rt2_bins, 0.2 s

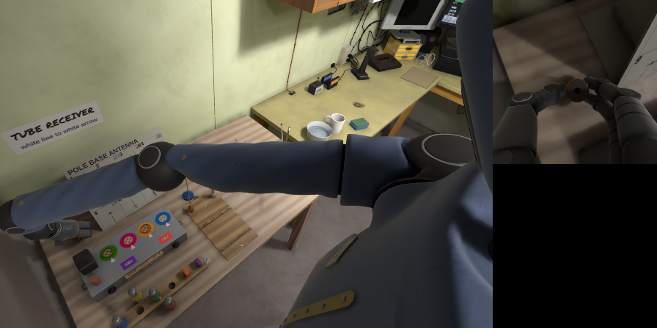R 970 155 856, 32 -25 -91, -62 -78 0, 25, tips 0 -24 176, 15 23 178, -15 24 178. Base. Camera 203 208 1837, 35 -57 -74, -82 -58 6

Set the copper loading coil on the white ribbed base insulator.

0 127 128 129 128 128 128 238 128 128 128 128 128 128 128 128 128 128 128 128
